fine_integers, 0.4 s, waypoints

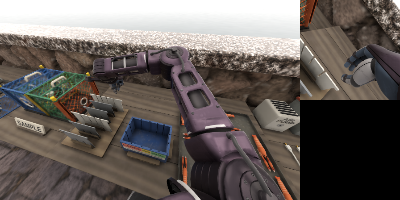R 607 -107 170, -1 0 -100, 87 -50 -1, 15, tips 13 26 104, 20 53 105, 5 54 105, -8 34 55, -18 33 50. Base. Head -31 44. Camera 122 -44 528, 62 -37 -69, -51 -86 0
60667,-10744,17034,-27133,-15761,149,1530,1274,2559,10423,1998,5333,10523,509,5364,10529,-838,3362,5545,-1816,3297,4967,0,0,0,-5339,7664

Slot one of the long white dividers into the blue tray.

65974,-3587,15125,-28994,-11997,-42,1512,1278,2478,10517,1968,5362,10581,513,5382,10536,-843,3341,5582,-1796,3298,4970,3,-25,3,-5339,7665
